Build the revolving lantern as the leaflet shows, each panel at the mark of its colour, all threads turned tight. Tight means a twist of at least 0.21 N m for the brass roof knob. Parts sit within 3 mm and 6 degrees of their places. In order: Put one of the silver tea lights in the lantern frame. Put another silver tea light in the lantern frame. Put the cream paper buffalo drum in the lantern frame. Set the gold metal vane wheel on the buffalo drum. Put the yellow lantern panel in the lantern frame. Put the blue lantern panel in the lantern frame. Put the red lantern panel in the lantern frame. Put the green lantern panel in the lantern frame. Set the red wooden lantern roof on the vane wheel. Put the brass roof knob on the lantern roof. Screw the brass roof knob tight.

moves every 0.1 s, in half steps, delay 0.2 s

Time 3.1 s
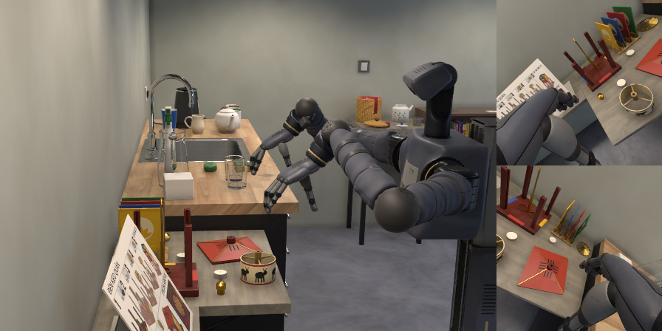C513 R519620738500600500400500496096t515488623i521606624m504606625r487607622l472604602e568603809 L527620643500600500600500504096t515512623i521394624m504394625r487393622l472396602e577599572

hold
R500496500 L500498500
R500490500e500490500 L500490500e500490500
R500480500e500480500 L500480500e500480500
R500472500e500470500 L502472501e500470500
R502462501e500462500 L502464501e500462500
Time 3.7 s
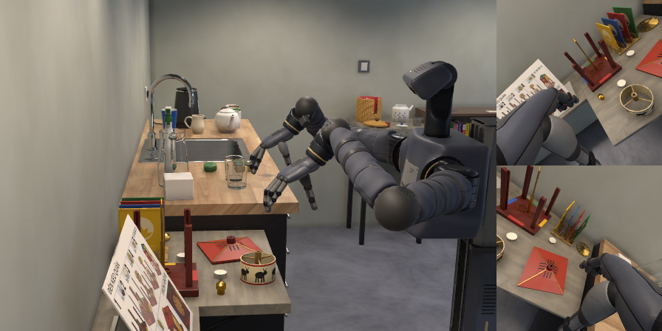C513 R518618738500600500400500496096t515488623i521606624m504606625r487607622l472604602e568602809 L527618643500600500600500504096t515512623i521394624m504394625r487393622l472396602e577598572

R502454501e500456500 L500454500e500456500
R500448500e499454497 L500448500e497456503
R500452500e499458497 L500452500e497458503
R500456500e498458499 L500456500e500458500
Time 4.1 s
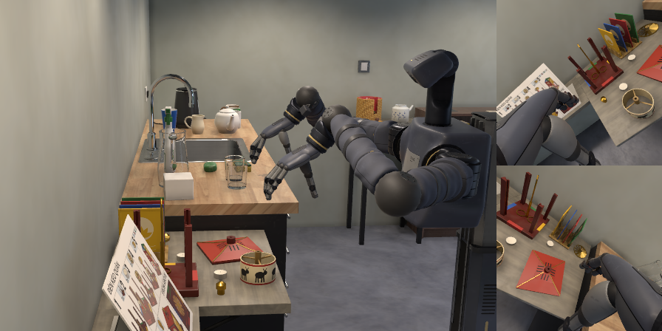C513 R519610738500600500400500496096t515488623i521606624m504606625r487607622l472604602e568594809 L527610643500600500600500504096t515512623i521394624m504394625r487393622l472396602e577590572

R500460500e500458500 L500458500e501456498
R501454498e500454500 L500454500e500454500
R503454499e500454500 L502454501e500454500
R500456500e500456500 L502454501e500454500
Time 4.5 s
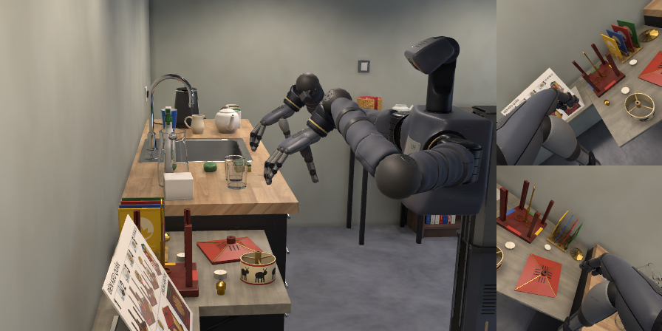C513 R518600738500600500400500496096t515488623i521606624m504606625r487607622l472604602e568585809 L527600643500600500600500504096t515512623i521394624m504394625r487393622l472396602e577581572

R500456500e500456500 L500456500e500456500
R500454500e500456500 L500454500e500456500
R500462500e502460501 L500460500e501460498
R500462500e502460501 L500462500e501460498
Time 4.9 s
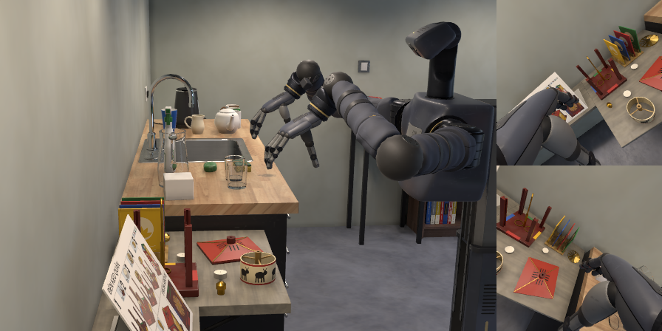C513 R519590738500600500400500496096t515488623i521606624m504606625r487607622l472604602e568575809 L527590643500600500600500504096t515512623i521394624m504394625r487393622l472396602e577571572

R500458500e500456500 L500458500e501458498
R500452500e500454500 L500452500e500454500
R502456501e500458500 L500456500e500458500
R502462501e500462500 L500464500e500462500
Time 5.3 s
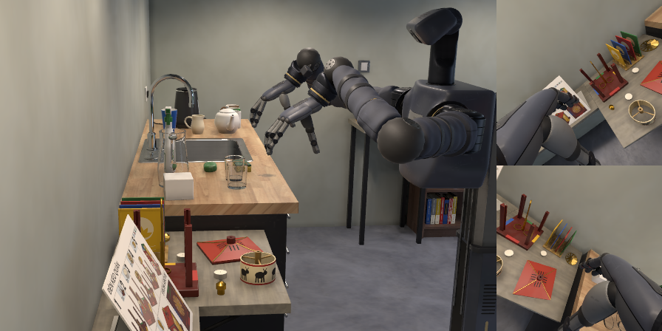C513 R518581738500600500400500496096t515488623i521606624m504606625r487607622l472604602e568566809 L527581643500600500600500504096t515512623i521394624m504394625r487393622l472396602e577562572

R500460500e500460500 L500462500e501460498
R500458500e500456500 L500456500e501456498
R500456500e500454500 L503454499e500454500
R500454500e500454500 L503454499e500454500
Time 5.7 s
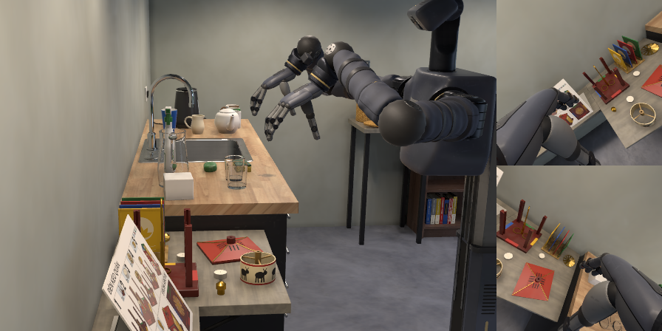C513 R519572738500600500400500496096t515488623i521606624m504606625r487607622l472604602e568557809 L527572643500600500600500504096t515512623i521394624m504394625r487393622l472396602e577553572

R500454500e500454500 L500454500e500454500
R500458500e502456501 L500460500e500456500
R500468500e503460503 L500468500e503460499
R500478500e501472503 L500478500e503472497
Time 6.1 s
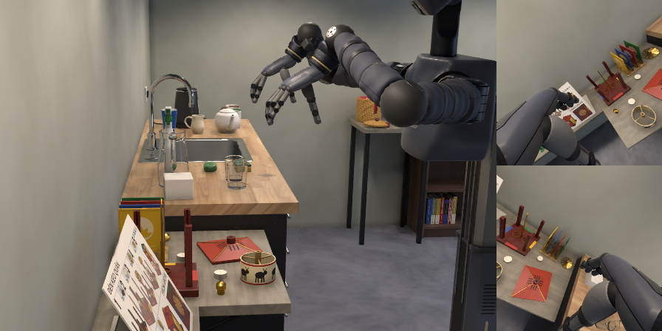C513 R519562738500600500400500496096t515488623i521606624m504606625r487607622l472604602e568547809 L527562643500600500600500504096t515512623i521394624m504394625r487393622l472396602e577543572

R500486500e500486500 L500486500
R500492500
hold
R500498500
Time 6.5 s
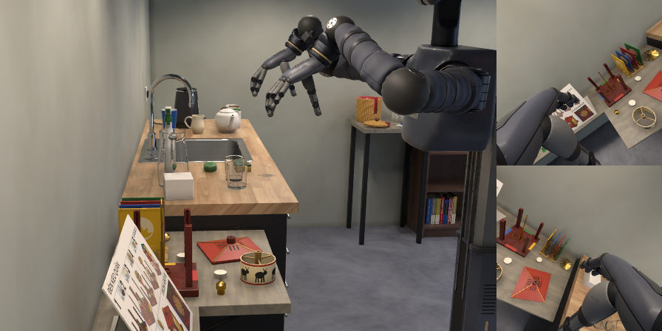C513 R519558738500600500400500496096t515488623i521606624m504606625r487607622l472604602e568541809 L527558643500600500600500504096t515512623i521394624m504394625r487393622l472396602e577536571

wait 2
B502500501
B509500505
B521500511
B534501518
